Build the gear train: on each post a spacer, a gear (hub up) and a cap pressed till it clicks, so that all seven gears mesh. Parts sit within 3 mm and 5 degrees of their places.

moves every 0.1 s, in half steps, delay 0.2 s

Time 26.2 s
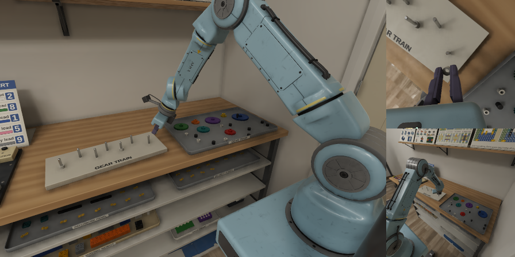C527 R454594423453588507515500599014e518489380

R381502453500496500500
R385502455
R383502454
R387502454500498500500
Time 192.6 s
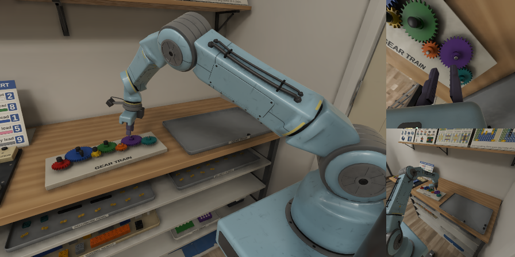C527 R443592424483599501501500600024e497502368

R620500545500490496500e560462544
R622500547500488496500e562468545
R619500547500488496500
R617502543499490494500
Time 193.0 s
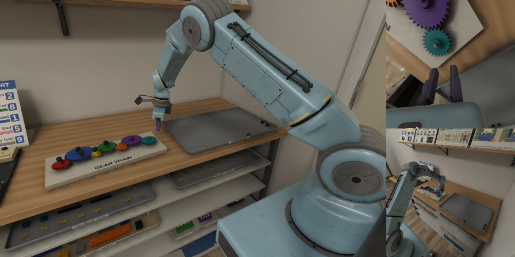C527 R469592435486599499493500600024e510494377

R620500545500490496500
R622500547500490496500
R619500547500488496500
R619500547500488496500
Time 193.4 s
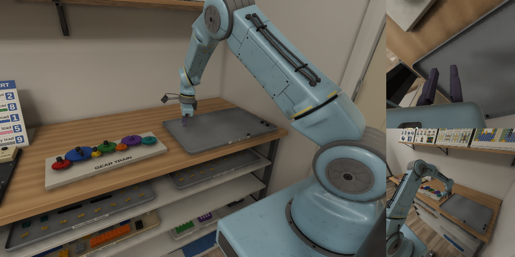C527 R495593444489599499484500599024e522490385

R620502545500490496500
R618500544500490496500
R620500545500490496500
R617500546502490497500
